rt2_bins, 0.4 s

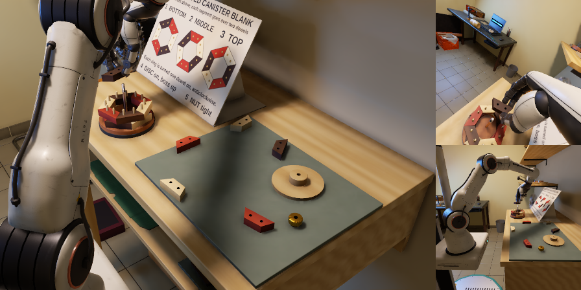R 438 513 148, -17 -6 -98, -29 96 -1, 21, tips 22 46 176, 33 88 178, 9 88 177, -14 61 80, -31 59 72. Base. Camera -11 -499 661, 50 65 -57, 80 -60 2

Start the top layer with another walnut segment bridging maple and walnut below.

0 123 139 100 127 128 124 243 128 128 128 128 128 128 128 128 128 128 128 128 128 128 128 128 128 128
